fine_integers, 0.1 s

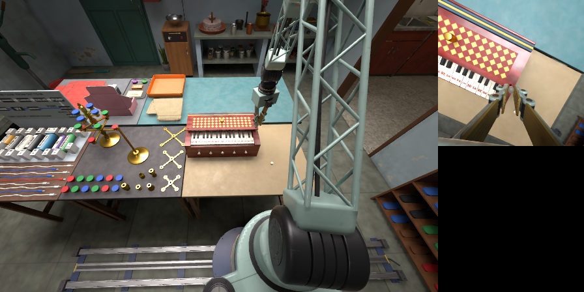R 690 -263 241, -1 -1 -100, 5 -100 1, 17. Base. Camera 51 189 1000, 56 -17 -81, -28 -96 0
68968,-26269,24119,31346,794,-177,1653,0,0,0

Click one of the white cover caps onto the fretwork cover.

69340,-26066,23019,31416,-27,-8,778,0,-4,-2
